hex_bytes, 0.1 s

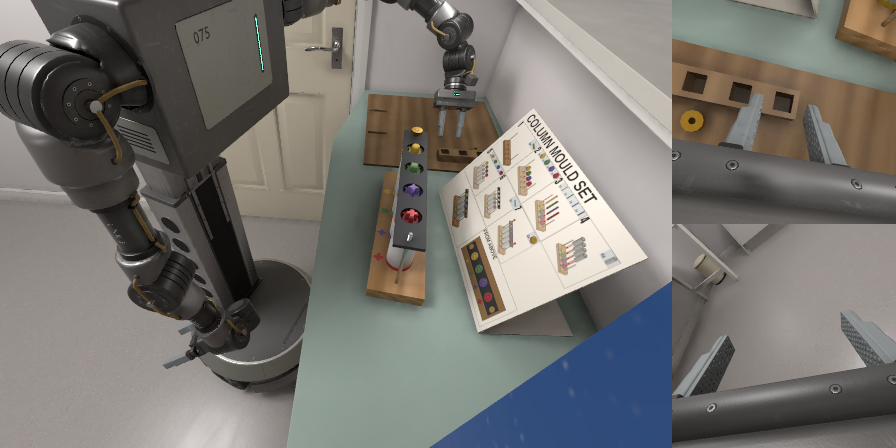R -417 900 352, -90 37 -25, -10 39 92, 110. L 359 542 872, -6 78 -62, -100 0 9, 42. Base. Camera 1487, 2 74 67, 100 -2 0

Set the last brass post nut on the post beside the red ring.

8008008008008008000007AB6D180988988E78A9DD800800800
